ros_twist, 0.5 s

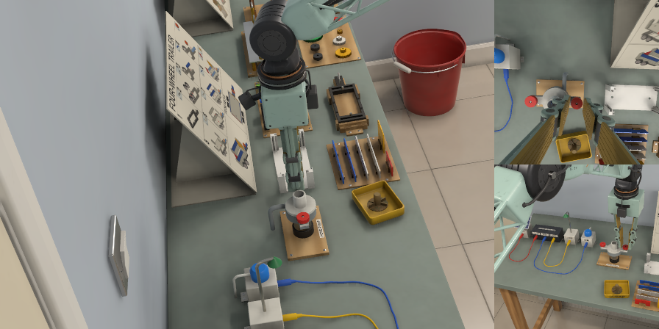R 1005 -308 121, 0 0 -100, -10 -99 0, 29. Camera 1065 984 1196, 2 -78 -62, -99 8 -14

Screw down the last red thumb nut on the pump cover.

twist: {linear: {x: 0.000, y: 0.000, z: -0.001}, angular: {x: 0.00, y: 0.00, z: 1.18}}
gripper: {position: 0.029}
